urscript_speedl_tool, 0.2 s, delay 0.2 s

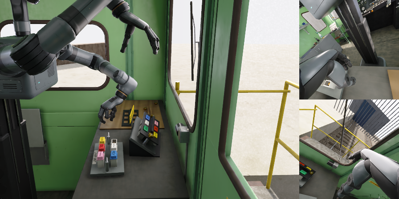R -37 120 947, 0 100 0, 100 0 -6, 96, tips 17 -13 122, 29 106 123, 6 107 125, -18 107 121. L -220 529 1261, -12 99 3, 77 7 63, 33, tips 17 -22 124, 26 -72 125, 6 -71 124, -13 -40 66. Base. Camera 639, 0 31 95, 100 -1 0

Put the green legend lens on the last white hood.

speedl(in_tool([0.000, 0.000, 0.000, 0.00, 0.00, 0.00]), a=5) # right
rq_move(0) # right
set_thumb([0.000, 0.000, 0.000]) # right
set_index([0.000, 0.000, 0.000]) # right
set_middle([0.000, 0.000, 0.000]) # right
set_ring([0.000, 0.000, 0.000]) # right
speedl(in_tool([0.109, 0.126, 0.008, 0.07, -0.12, -0.68]), a=5) # left
rq_move(166) # left
set_thumb([0.000, 0.000, 0.000]) # left
set_index([0.000, 0.000, 0.000]) # left
set_middle([0.000, 0.000, 0.000]) # left
set_ring([0.000, 0.000, 0.000]) # left
set_base([0.000, 0.000, 0.00])
